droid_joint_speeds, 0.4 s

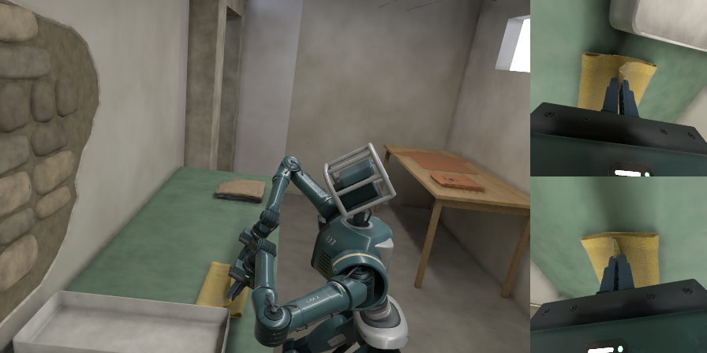R joints 126 33 -125 128 -103 62 6, 429 -118 68, 46 1 -89, -89 0 -46, 3. L joints 82 41 -78 127 -117 97 172, 430 126 67, 45 1 -89, 89 1 45, 5. Torso joints 260. Base. Camera 326 1239 866, 3 -95 -31, -99 -6 10

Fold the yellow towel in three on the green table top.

[-0.04, -0.04, -0.06, 0.18, -0.33, 0.05, 0.33, 0.99, -0.42, -0.02, 0.26, 0.20, -0.41, 0.20, -0.02, 0.98, -0.003, 0.000, 0.000, 0.000]
